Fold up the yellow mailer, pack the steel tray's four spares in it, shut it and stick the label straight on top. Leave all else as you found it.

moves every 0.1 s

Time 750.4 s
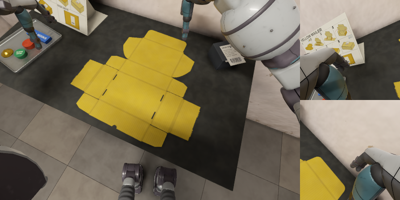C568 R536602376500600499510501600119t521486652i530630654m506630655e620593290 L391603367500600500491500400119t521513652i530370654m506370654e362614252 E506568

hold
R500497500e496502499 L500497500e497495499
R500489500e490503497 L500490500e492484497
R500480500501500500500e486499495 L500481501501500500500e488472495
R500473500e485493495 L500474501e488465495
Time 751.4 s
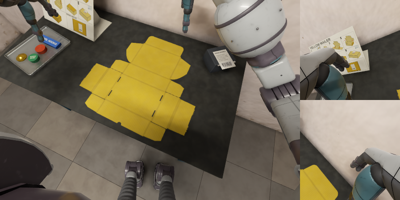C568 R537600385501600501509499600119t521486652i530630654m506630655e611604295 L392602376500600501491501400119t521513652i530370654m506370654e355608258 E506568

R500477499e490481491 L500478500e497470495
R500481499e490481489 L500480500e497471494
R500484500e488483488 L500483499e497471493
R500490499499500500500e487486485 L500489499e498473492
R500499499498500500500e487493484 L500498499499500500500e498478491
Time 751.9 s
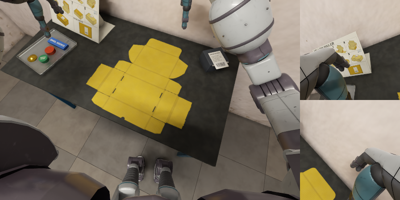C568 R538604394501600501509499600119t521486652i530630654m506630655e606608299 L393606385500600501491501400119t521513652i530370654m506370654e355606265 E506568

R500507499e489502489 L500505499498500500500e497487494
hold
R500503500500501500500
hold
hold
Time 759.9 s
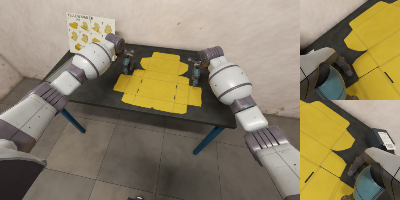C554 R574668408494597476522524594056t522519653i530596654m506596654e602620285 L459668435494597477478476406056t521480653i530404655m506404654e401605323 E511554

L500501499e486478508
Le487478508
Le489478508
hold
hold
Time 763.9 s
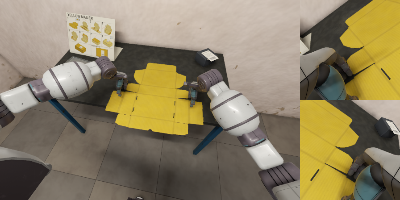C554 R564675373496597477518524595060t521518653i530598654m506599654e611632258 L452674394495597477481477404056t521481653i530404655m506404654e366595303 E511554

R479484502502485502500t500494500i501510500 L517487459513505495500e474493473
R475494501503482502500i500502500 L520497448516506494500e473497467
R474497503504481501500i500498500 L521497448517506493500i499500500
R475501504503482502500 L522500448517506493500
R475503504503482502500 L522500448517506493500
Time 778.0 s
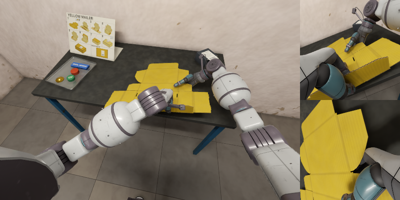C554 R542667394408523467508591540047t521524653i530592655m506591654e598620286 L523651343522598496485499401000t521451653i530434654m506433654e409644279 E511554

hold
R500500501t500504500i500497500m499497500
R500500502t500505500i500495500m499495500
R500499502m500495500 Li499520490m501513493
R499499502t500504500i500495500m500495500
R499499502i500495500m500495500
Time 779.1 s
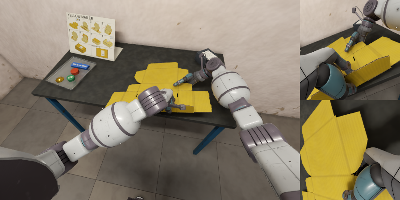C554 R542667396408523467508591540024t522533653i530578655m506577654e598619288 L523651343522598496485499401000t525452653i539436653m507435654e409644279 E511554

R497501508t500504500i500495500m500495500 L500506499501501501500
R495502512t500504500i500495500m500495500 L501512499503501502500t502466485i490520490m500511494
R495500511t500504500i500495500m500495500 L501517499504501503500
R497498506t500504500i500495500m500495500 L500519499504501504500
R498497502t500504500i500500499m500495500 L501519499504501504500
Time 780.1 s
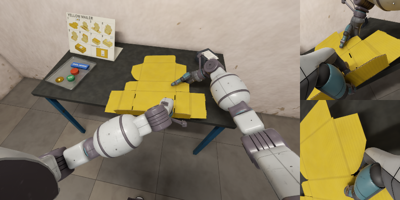C554 R538667399409531472511582556005t521544653i530575655m506564655e599622284 L523666343512599508484510402000t523452653i533435654m507435654e407645274 E511554

R499497491520501497500t500504500 L501511499503501503500
R498500491519501498500t500504499i499496499m500498499 L500512499503500503500
R498501490519501498500t501516494i499487496m501494497 L500512500502500503500
R498501489519501498500t502527488i499478492m501490495 L501510501502501502500
R499501488520501497500t502530486i499476490m501490495 L501509501503501502500
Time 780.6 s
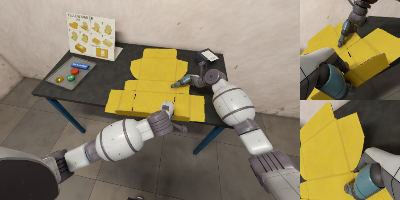C554 R537666394411544488516555582000t525550652i530574655m506561653e605631267 L523673343507599513482514403000t523452653i533435654m507435654e407646272 E511554

R498503488520501497500i499476490 L500509500503500502500
R498503487520501497500t499527488 L501507501502500502500
R498504487520500497500i501476490 L501506502502500502500
R497505486520500497500t498525488m500491495 L501505502
R497506485520501497500 L501504502502500501500
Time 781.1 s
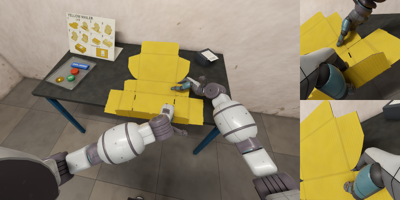C554 R537667389414550505518522596000t527553651i531574655m505561653e606638251 L523678342504599515482516403000t523452653i533435654m507435654e408647271 E511554

R496506485520501497500t496524489 L501502502
R497506486519501498500 L501500502
R498505490512500499500t495523489m502489494 L500499503501500500500
Li496521489
Rm503487493
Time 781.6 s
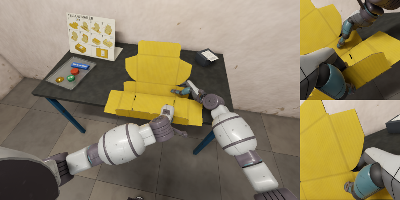C554 R536667386415550517519500598000t526553651i532573654m503562654e605642240 L523678342503599516481517403000t522452653i530435654m507435654e408647270 E511554

L501498503501500500500
Lt507466484i500519491
Rt496518492i498483493m501490494
R500505498501497498500t498506498i499494498m500496498 Li502518492
R500508499502495497500t500499500i500501500m499500500
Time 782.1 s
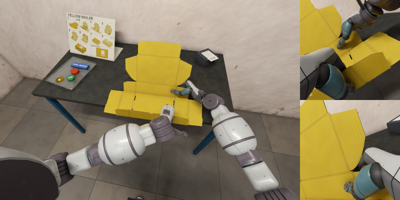C554 R536668386415550516518499598000t526553651i531573654m505563654e606642241 L523679342503599517481517403000t522452653i526435653m507435654e408647271 E511554

R501508499504494497500 L500498504
R501507496506493497500t499499500m500500499 L500498504
R501507492509493497500t499498500i500499499m500501499 L500498504500501500500
R500506489511494497500t499496500i500499499m500503500
R499508485514494496500t498491501i500502499m500509500
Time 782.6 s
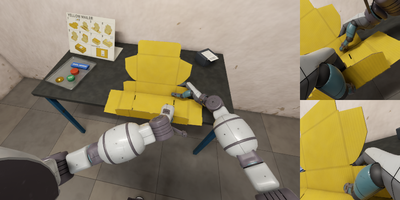C554 R537671384416553514507485599004t526550651i532582656m504567655e606642240 L523679343503599516480516403000t523452653i528435653m507435654e408647271 E511554

R499508483515494496500t497487501i499504498m500518500 L501497503
R498509482513496498500t497485502i498506498m500522500 L501497504t505466484
R499507485511499500500t497485501i498506498m502521498 L501497504501500500500
R499506490509500501500t498486501i498506498m502511499
R499506495507500501500t499487500i498507498m501506500 L500499503
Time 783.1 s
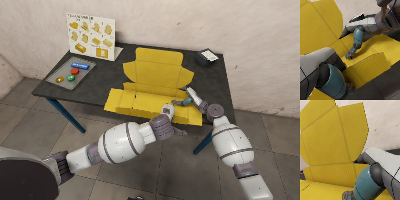C554 R537673378418552522501463593045t522530653i530598654m506593653e599647231 L523678343503599516480517404000t522452653i528435654m507435654e408647272 E511554

R500504499504500501500t500487500i499509499m500505501 L501499504501501499500
R501503502t500492500
R501502503i501505500 L501500503
R501501504i501502501 L500500502500500500500
R501501503i501500501 L500500502e499498505
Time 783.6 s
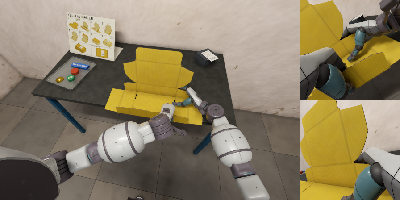C554 R538674379418551523501460592064t521518653i528608653m506598654e596649231 L524678344504598517478518404000t522452653i528434654m507435654e407646272 E511554

R501502503i501499501
R501503503i502498501
Ri502497501
R500501501i501498500
Ri500495500
Ri500495500 Lt504467485i501519491
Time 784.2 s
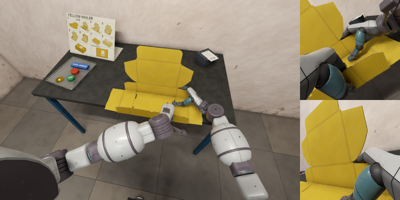C554 R538674380417551523501460592062t522518653i530604654m506598654e596649233 L524678344504598517478518404000t522452653i528434654m507435654e407646273 E511554

Ri500495500
Rt499504500i500497500m500498500
R500501499t500512499i500493500m500496499 L500500503
R500503498502500500500t500517498i500490500m500494499 L500500504
R500503500t500496500i500497500m500502500 L500500506
R499503502i501498500 L500501507
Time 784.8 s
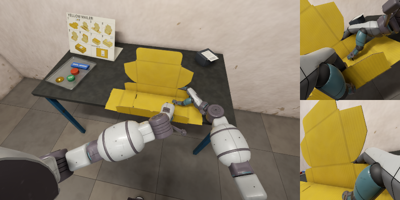C554 R538675380417551524501459591046t522530652i529599655m506594654e595649232 L524678345504598517478517404000t523452653i530435654m507435654e407646274 E511554

R500502503 L500501507
R500504502i501496500 L500501505
R500506500
R499508499t498496500
R499509499i500495500
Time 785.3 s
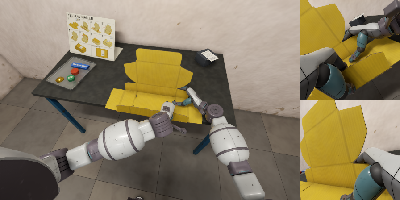C554 R538676381417551524501459591057t523521653i530600655m505598654e594649234 L524677346504598517478517404000t523452653i530435654m507435654e407646274 E511554

R499509500t496494500
Rt495493501
Rt494492501i500494500
Rt493492501
Rt492491500
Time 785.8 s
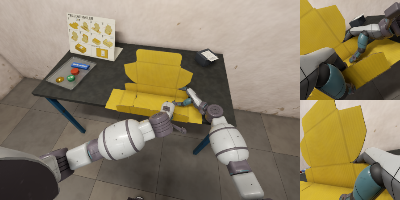C554 R539677381417551524501459591056t525522653i530600655m505598654e593650234 L524677347504598517478518404000t523452653i530435654m507435654e407646275 E511554

R498506499t491490500i500493499 Lt502474489i499514494m500508496
R498506497t490489499 L499503500t500491497i500505498m500503499
R498506495e499501493 L499503498t500501500i501500500m500499500
R498506494t489487499i500493499 L498503497i501500500
R498506493t489485500 L498499496499500500500t500501500i500499500m500499500
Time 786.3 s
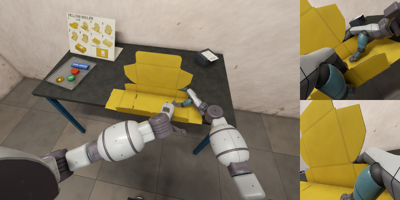C554 R538677380417550524502459591055t524523652i530599654m505598654e594649233 L524678345504598517478518404000t523454653i530433654m507434654e407646273 E511554

L499482494497499499500m500499500
R499506497501500499500t488484500i500493500 L500463493495498498500t500501500i500497500m500497500
R499507498t488483500 L499453493493498497500t500505499i500493500m500492500e507497514
Rt487483500 L495454496491499497500t500510499i500489500m499489500
Rt487482499 L480464507488501497500t499514499i500487500m499487500
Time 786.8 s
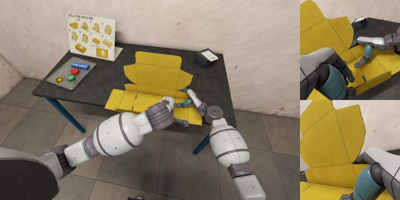C554 R538677379417550524502459591056t524522653i530597655m505598654e594649232 L522659341508599506481507402017t522462653i530425654m507424654e408645277 E511554

Rt486482499 L464475519485502497500t499513500i500487501m499487500
Rt486481498 L452485528484502497500t499510501i500487501m500488501
Rt485481498 L449490531484503497500t500509501i500488501m500488501e461475514
Rt485480498 L449493532484503496500t500510500i500488500m500489500
Rt484480498 L449494533484503496500t500508500m500491500
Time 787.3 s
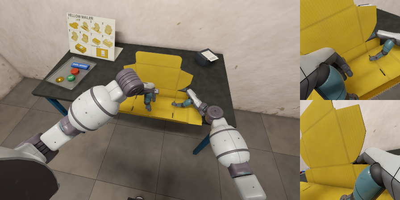C554 R538677379417550524502459591056t524520653i530597655m505598654e594649232 L497653354514596477476481405052t521478653i530405655m506406655e392634284 E511554

Rt484480498i501496499 L448495533484503496500i500495500
Rt484479498 L449495533485503496500
Rt483479498 L450497534488501492500
L452500534491498488500
R499508497 L459504531496496484500
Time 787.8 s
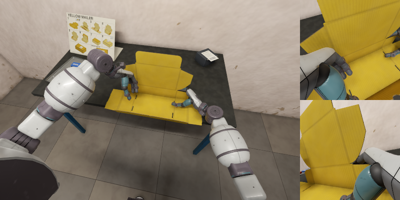C554 R538677379417550524502460591057t523520653i530596654m505598654e595649232 L474651369525587457470465411059t521482653i530402655m506402655e379624286 E511554

Rt482479497 L467505528500494483500
Ri500497500 L474507524503492483500
Ri500498500 L479507522505492483500
Rt482480497 L482509519506492483500
Rt482482497 L483510518506491483500
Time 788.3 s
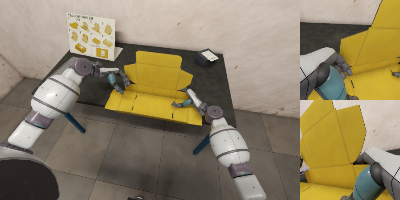C554 R538677379417550524503460591058t523518653i530597654m505598654e595649232 L460654383558575468473480406059t521482653i530402655m506402655e375628274 E511554

Rt482483497 L483510518505491483500
Ri501499500 L484509518505491483500
Rt482484497 L484509518506491483500
L486512517506492484500
Rt482485497 L495521517505493487500
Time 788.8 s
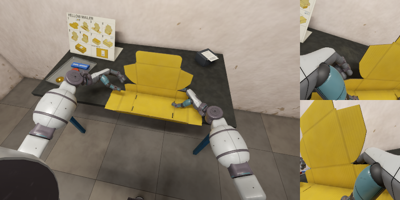C554 R538677379417550524503460591059t522519652i530598654m505598654e594650232 L453658393582555485483497401059t521482653i530402655m506402655e383637264 E511554

Rt482487497 L506531515503495490500
Rt483488497i500498500 L517538511501498495500
Rt483489497 L521537507
Rt483491497 L515524504500501500500
Rt483492498
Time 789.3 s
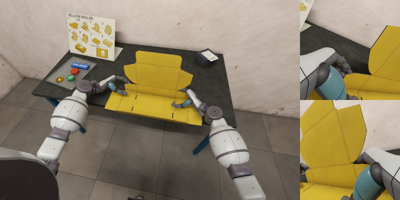C554 R538677379417550524503460591059t522518650i530598655m505598654e594650231 L459673397586549487485500401059t521482653i530402655m506402655e396644266 E511554

Rt483493498 L500500501
hold
hold
hold
Rt484494499i501497500 L500502501
L500502502
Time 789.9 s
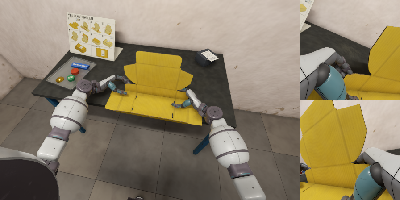C554 R538677379417550524503459591059t522519650i530599655m505598654e594650231 L459673397586550487485500401059t521482653i530402655m506402655e396644266 E511554

Rt484495499i501496500
Ri500496500
Rt484495498
Rt484495499
Rt485496499 Le507504498
Ri500495500 Le518509497
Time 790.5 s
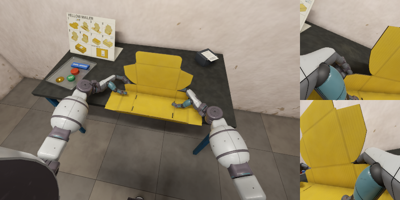C554 R538677379417550524502460591057t522521651i530599655m505598654e594650231 L459673398586550487485500401059t521482653i530402655m506402655e397644266 E511554

Rt485496499 Le526512497
L501500501e529512499
Le529511500
Rt485495499 L500501501e528509500
Rt485495500 Le518506501
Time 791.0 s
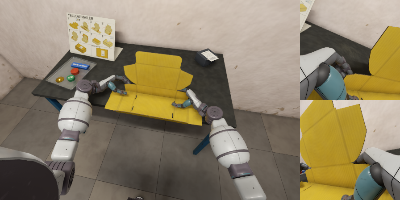C554 R538677379417550524502460591057t522521651i530599655m505598654e594650231 L459673397586550487485500401059t521482653i530402655m506402655e411650266 E511554

Ri500495499
Rt484495500i500495499
Rt484494500i500494499
Rt484493500
hold
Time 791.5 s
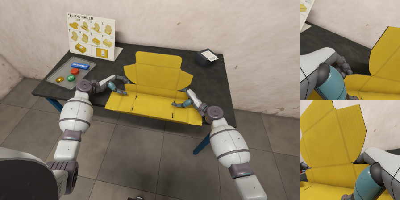C554 R538677379417550524502460592056t522522653i530598654m505598654e595649232 L459673397586550487485500401059t521482653i530402655m506402655e413651266 E511554

Rt484492499 L500502498500504500500
Rt484491499 L500502494500510500500
Rt483490499 L498500486500510500500
L496499476
Rt483490498 L499500468
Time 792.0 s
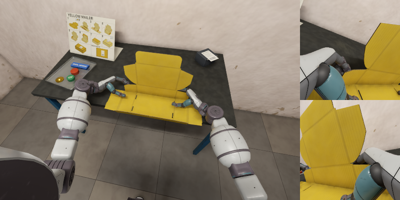C554 R538677379417550523502460592056t522521653i530597654m505598654e595649231 L459673392584550478475500403059t521482653i530402655m506402655e410650265 E511554

Rt483490498 L505499466
Rt483489498 L513499469500499500500
Rt483488498i501496500 L520500474500498500500i500503500
Rt483487498 L526501479499494500500i500503499
L531500483499491499500
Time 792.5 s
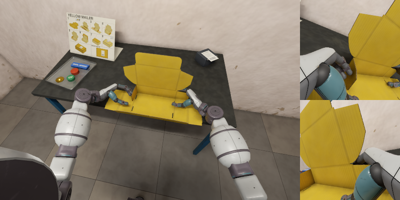C554 R538676379417550524502460592056t522521653i530596654m505598654e595649232 L466672376584551482480500402059t521482653i530402655m506402655e412654247 E511554

Rt482487498i500497500 L533500488500487499500i500502499
L534501494500484500500i500501500e523507467
Rt482486498i500497500 L534501500500483500500e512503473
Ri500497500 L534501506500483500500i500500501e507501482
Rt482485498 L532502512500484500500i500499501e510502491
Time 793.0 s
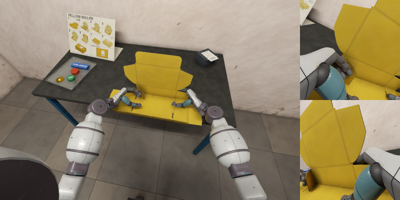C554 R538677379417550524502460592056t522521653i530597655m505598654e595649232 L483672374586550506507500400058t521482653i530404654m506402655e421657232 E511554

Ri500497500 L529501517500485499500e516503499
Ri500498500 L521501516500489499500e516503502
Rt482484498 L510501509i500499500e509502502
Le502501500
hold
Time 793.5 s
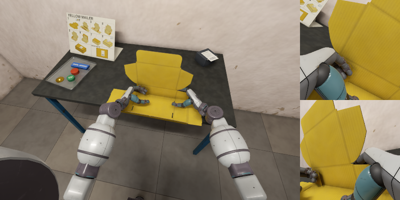C554 R538676379417550524503460592057t522520653i529598655m505598654e595649232 L492672380585550519522500403058t521482653i530403655m506403654e426658232 E511554

Lm499498500
Rt482484497i501497499
Rt481483497 L497501500500501501500
L483501492500507500500m500497500
L467500485500513500500
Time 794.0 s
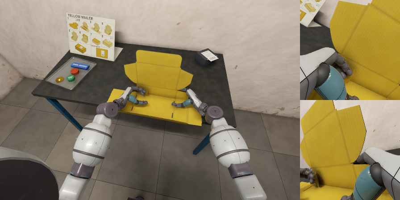C554 R538677379417550524503460592058t522519652i530598654m505598654e594649232 L487672377585550514516500401059t521482653i530402655m505401654e420657232 E511554

Rt481484498i501497500 L456500484500516500500m500499500
Rt481485498 L453499486500515500500m500501500
L450499493499513499500e449477509
L448499497499510500500
Ri501497500 L446498495500508500500
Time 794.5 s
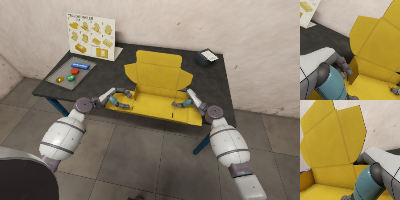C554 R538677379417550524502460592058t522520653i530598654m505598654e595649232 L462672371586551495494500400059t521482653i530402655m506402654e389646237 E511554

L447500488500506501500
Rt481485497 L450500482500504502500
L456502475500503502500
L468505466
L480509458499501501500
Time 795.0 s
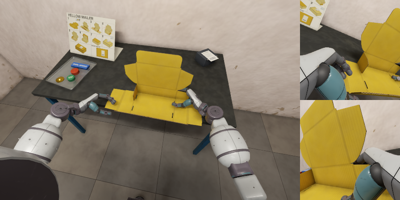C554 R538677379417550524503460592058t522519652i530598654m505598654e595649232 L440673357584553491489501401059t521482653i530402655m506402654e378638226 E511554

L491511454
L501510456
Rt482486497 L518508467
L532504482
L534498501
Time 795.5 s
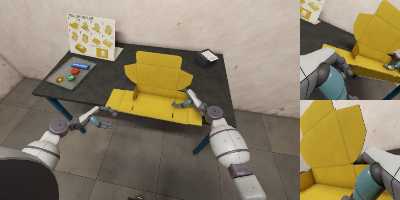C554 R538677379417550524503460592058t521519652i530598654m505598654e595650232 L445676340584553490489500401059t521482653i530402655m506402654e379636209 E511554

Rt483487498 L527493516500501500500
Rt483488498 L519491527
Rt483489498 L515491530
Rt483490498 L519491528
Rt484491498 L526491522i501498499
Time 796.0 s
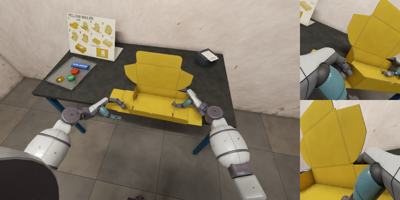C554 R538677379417550524503460592058t521519651i530598654m505598654e595649232 L458671353584553489488500401058t521482653i529404655m506402654e381640221 E511554

L532492513
Rt484492498 L534494504i501497500
L534497493e515509497
Rt484493499i500498501 L531501484e515508488
Rt484494499 L528505477e513506481
